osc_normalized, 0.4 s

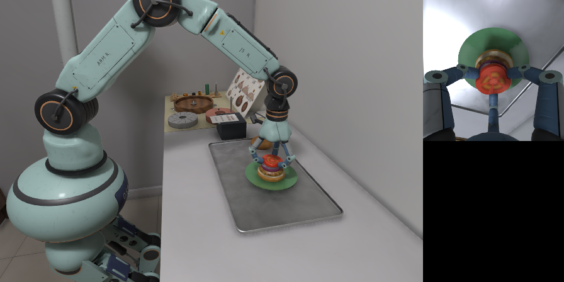R 543 -91 912, 0 1 -100, 100 -8 0, 51, tips 0 -34 135, 29 17 135, -29 17 135. Base. Camera 270 -672 1325, 13 87 -47, 99 -16 -4

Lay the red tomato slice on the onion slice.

[0.001, 0.000, -0.032, 0.000, 0.000, 0.000, 0.49, 0.000, -0.008, 0.017, 0.008, 0.008, 0.013, -0.015, 0.009, 0.016, 0.000, 0.000, 0.000]
